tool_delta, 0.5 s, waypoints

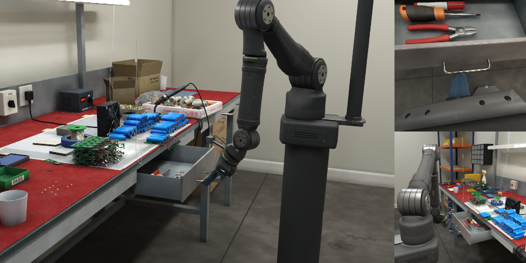R 48 560 1540, -55 78 29, 20 -22 96, 0. Camera 568, 1 24 97, 100 -2 0

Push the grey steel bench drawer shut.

R599511578495517500500
